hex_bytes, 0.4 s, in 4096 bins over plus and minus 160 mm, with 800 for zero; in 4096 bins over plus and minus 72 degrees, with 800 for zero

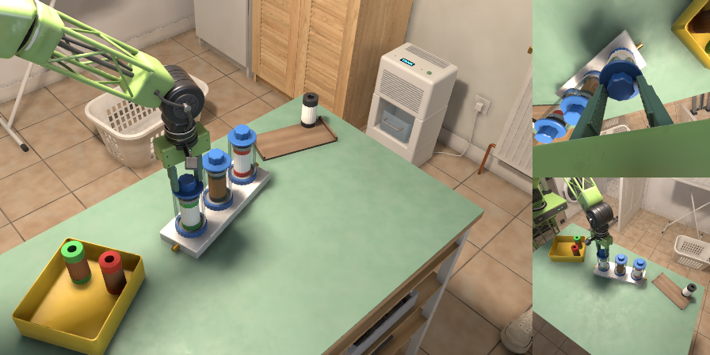R -154 873 882, 1 100 0, -82 1 -58, 48. Base. Camera 1054, 2 69 72, 100 -3 0

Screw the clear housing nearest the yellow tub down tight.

7F780080A800800805B79800800800
